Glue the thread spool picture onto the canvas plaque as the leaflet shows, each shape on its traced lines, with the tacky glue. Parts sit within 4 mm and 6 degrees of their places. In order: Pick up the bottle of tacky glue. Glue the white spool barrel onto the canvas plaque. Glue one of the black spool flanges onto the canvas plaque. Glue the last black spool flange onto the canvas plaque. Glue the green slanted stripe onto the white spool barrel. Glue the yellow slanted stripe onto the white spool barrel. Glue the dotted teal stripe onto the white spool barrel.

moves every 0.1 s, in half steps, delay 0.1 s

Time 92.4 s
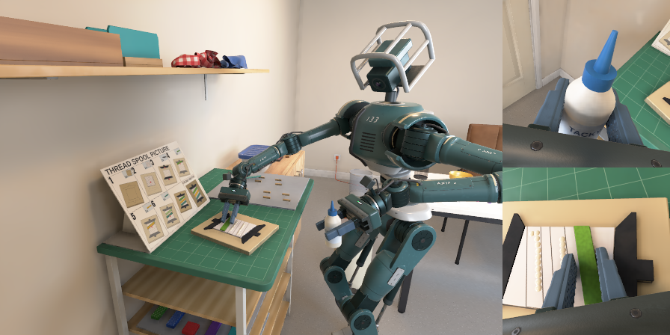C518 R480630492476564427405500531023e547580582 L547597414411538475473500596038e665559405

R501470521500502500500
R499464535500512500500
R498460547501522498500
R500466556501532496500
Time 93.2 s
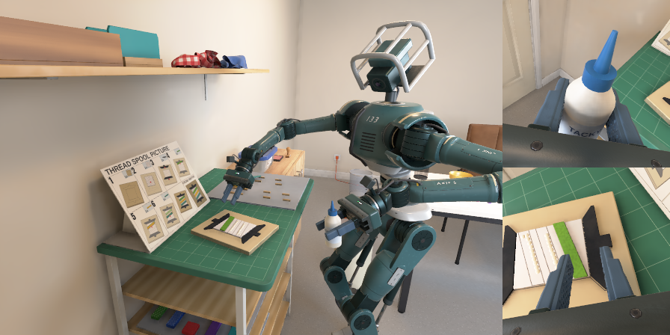C518 R480617508458566437417501556031e545566603 L547597414411538475473500596038e665559405

R498490553499540496500
R498492553499540498500
R499492551499540498500
R499494551499540496500
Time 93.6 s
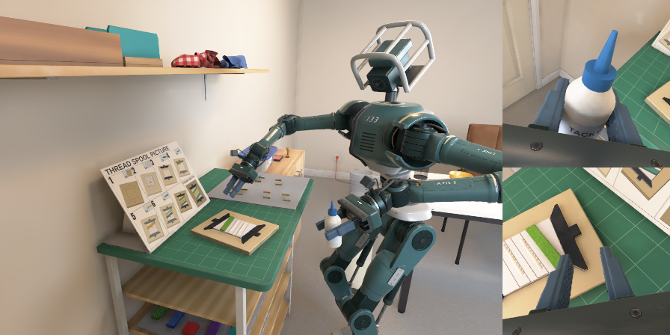C518 R480615520444567451437503577031e546564611 L547596414411538475473500596038e665559405

R499494549499540496500
R499498549499540498500
R502498548499540498500
R501500550499538498500
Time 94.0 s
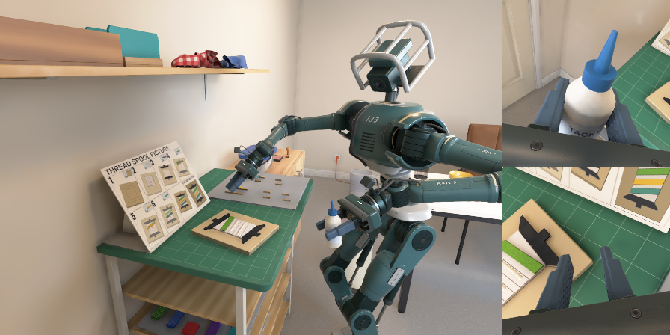C518 R480614530434568468462506592031e548566615 L547597414411538475473500596038e665558405

R501500550499538498500
R501500550499540498500
R504500549499540498500e500498500
R504502549499538498500
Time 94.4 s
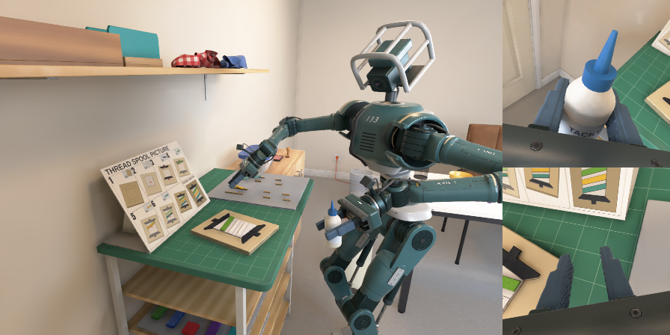C518 R480614541429569487490508599031e549567617 L547597414411538475473500596038e665558405

R503502550498538499500
R505506551499540498500
R505504551497540497500
R506504549496538499500
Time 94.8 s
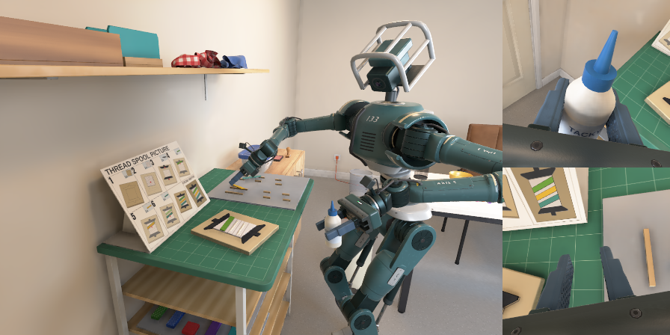C518 R481614552429570507519509598031e549568617 L547597414411538475473500596038e665558405

R505506551498538499500
R507510553498540499500
R507510553498540499500
R507510553498538499500
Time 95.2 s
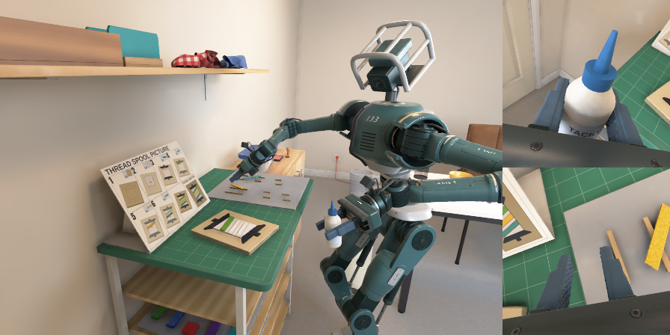C518 R482616563434571525546512588031e549570617 L547596414411538475473500596038e665558405

R508514556498538499500
R510520558498538501500e504506507
R510522558496538501500
R508526558498536501500
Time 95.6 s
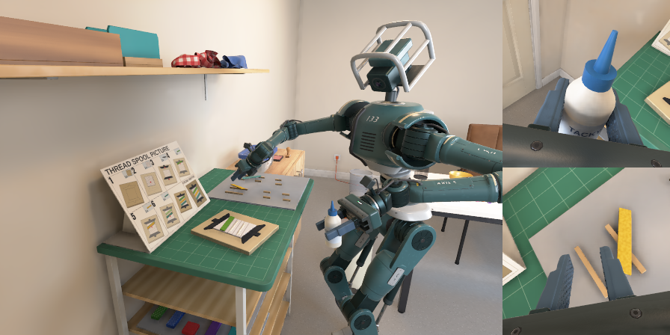C518 R484619575444572541569513571031e550571618 L547597414411538475473500596038e665558405

R509532554498532499500e503504505
R506532541498520499500e502492509
R503528528
R502518515500502500500
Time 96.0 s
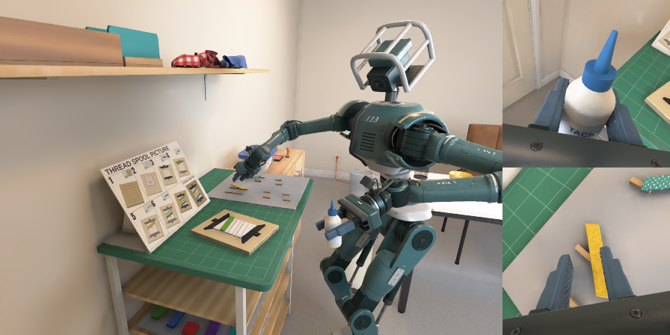C518 R485625586454573551583515554031e551572620 L547597414411538475473500596038e665558405

hold
hold
hold
hold
R497508505499500504500
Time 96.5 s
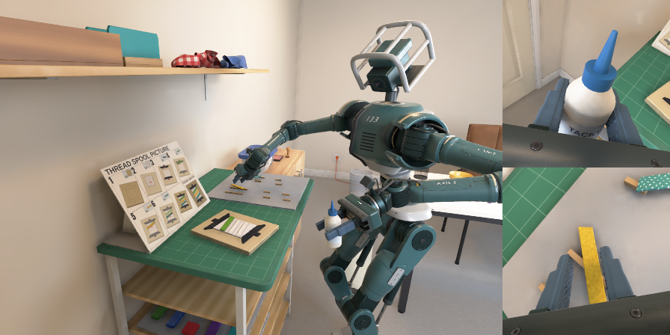C518 R486627588454573551583515553031e552572621 L547597414411538475473500596038e665558405

R493514511498500506500
R496518509
R497518503499500502500
R498514499
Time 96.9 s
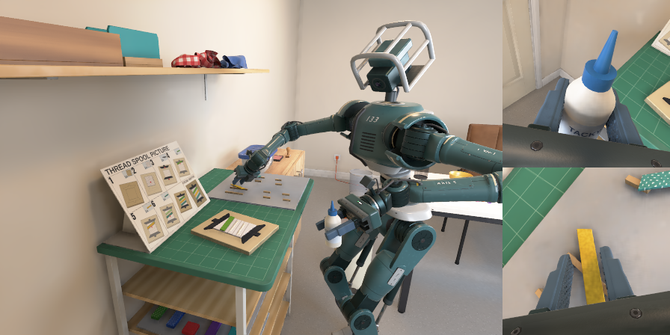C518 R485630589453572551583517553031e552574621 L547596414411538475473500596038e665558405

R500510500
hold
hold
R500502500500500500469
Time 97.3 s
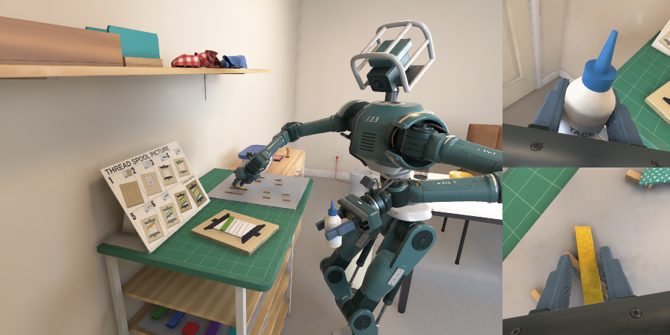C518 R485632589452572551583518553031e552575621 L547597414411538475473500596038e665558405

hold
hold
hold
hold
